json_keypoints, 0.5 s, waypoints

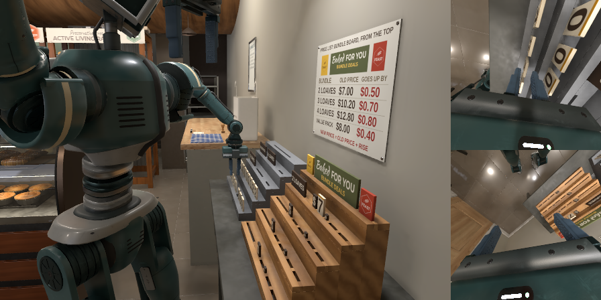R 301 -81 1343, 0 0 -100, 0 100 0, 110. L 74 631 902, 0 0 -100, 87 50 0, 22. Base. Camera 571 -542 1288, -41 89 -22, 91 42 0
{"right": {"points": [300.8, -81.1, 1462.8, 300.8, -146.0, 1342.8, 300.9, -16.0, 1342.9]}, "left": {"points": [74.3, 631.8, 1022.0, 92.6, 641.7, 902.0, 56.3, 620.9, 902.0]}, "base": [0.0, 0.0, 0.000]}

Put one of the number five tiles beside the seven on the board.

{"right": {"points": [301.1, -81.2, 1462.8, 301.0, -146.1, 1342.7, 301.1, -16.1, 1342.9]}, "left": {"points": [74.0, 630.5, 999.6, 92.6, 640.7, 879.7, 56.4, 619.8, 879.6]}}
